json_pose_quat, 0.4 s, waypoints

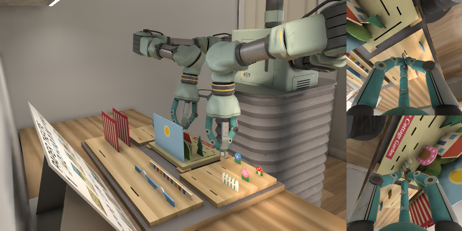R 384 -71 90, 24 4 -97, 97 4 24, 14, tips 0 -15 147, 12 8 146, -12 8 147. L 405 173 99, 0 -1 -100, -100 0 0, 2, tips 0 10 147, 7 -5 146, -7 -5 146. Base. Camera 878 736 408, -47 -83 -28, -86 50 -4
{"right": {"position": [0.384, -0.071, 0.090], "rotation": [0.075, 0.685, 0.718, 0.099], "gripper": 0.014, "thumb": [0.000, -0.015, 0.147], "index": [0.012, 0.008, 0.146], "middle": [-0.012, 0.008, 0.147]}, "left": {"position": [0.405, 0.173, 0.099], "rotation": [0.001, 0.707, -0.707, 0.003], "gripper": 0.002, "thumb": [0.000, 0.010, 0.147], "index": [0.007, -0.005, 0.146], "middle": [-0.007, -0.005, 0.146]}, "base": [0.000, 0.000, 0.000]}

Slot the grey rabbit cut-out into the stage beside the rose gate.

{"right": {"position": [0.368, -0.166, 0.102], "rotation": [0.046, 0.699, 0.712, 0.044], "thumb": [0.000, -0.016, 0.147], "index": [0.013, 0.008, 0.146], "middle": [-0.013, 0.008, 0.147]}, "left": {"position": [0.389, 0.086, 0.121], "rotation": [0.002, 0.707, -0.707, 0.002], "gripper": 0.000, "thumb": [0.000, 0.003, 0.144], "index": [0.002, -0.001, 0.143], "middle": [-0.003, 0.000, 0.143]}}
